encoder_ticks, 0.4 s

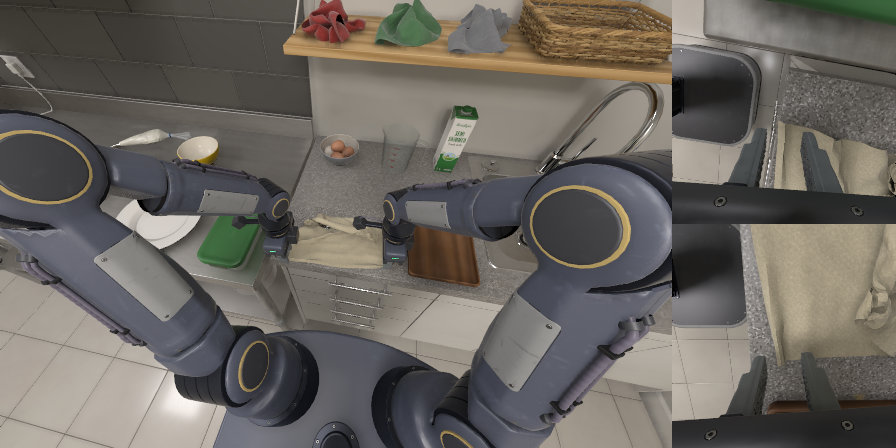R joints -45 34 -23 113 -8 44 116, 382 -59 44, 0 0 -100, 100 9 0, 31. L joints 4 15 8 126 -33 45 -56, 347 217 42, 1 0 -100, 100 9 1, 31. Torso joints 542. Base. Head 11 54. Camera 44 15 636, 58 12 -81, 20 -98 0
1531,2436,1785,3331,1955,2550,3369,31,2095,2222,2140,3481,1676,2557,1407,31,542,0,0,2048,2177,2659

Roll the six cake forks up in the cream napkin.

1523,2430,1782,3292,1961,2597,3382,35,2092,2226,2155,3426,1701,2609,1368,36,542,0,0,2048,2177,2659
